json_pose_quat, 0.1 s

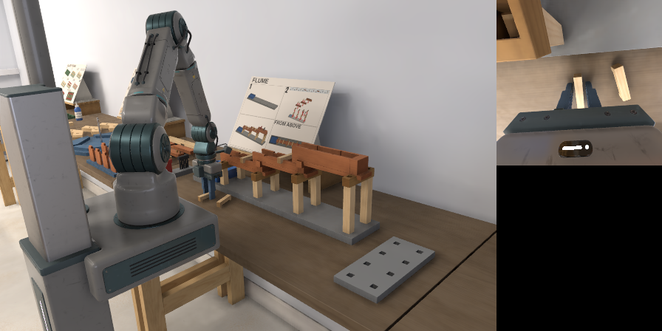R 408 258 12, -1 0 -100, 0 -100 0, 24. Base. Camera -329 -837 548, 61 73 -32, 75 -66 -5
{"arm": {"position": [0.408, 0.258, 0.012], "rotation": [0.002, -1.000, -0.002, 0.005], "gripper": 0.024}, "base": [0.000, 0.000, 0.000]}

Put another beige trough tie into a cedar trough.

{"arm": {"position": [0.403, 0.258, 0.013], "rotation": [0.002, -1.000, 0.002, 0.000]}}
